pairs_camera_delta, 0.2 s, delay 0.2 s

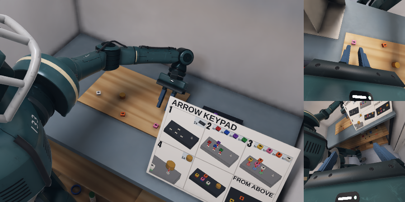R -126 352 587, 18 -22 96, 82 57 -3, 110. L 44 21 1307, -37 92 14, -86 -40 33, 24. Base. Camera 1852, 2 -68 -73

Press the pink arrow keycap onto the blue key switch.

R: position x=+0 y=+0 z=+0 | L: position x=-12 y=+28 z=+2 rotation rx=+0.0 ry=+0.9 rz=+1.0 grip=+7 | base forward=+0 left=+0 turn_left=+0.0
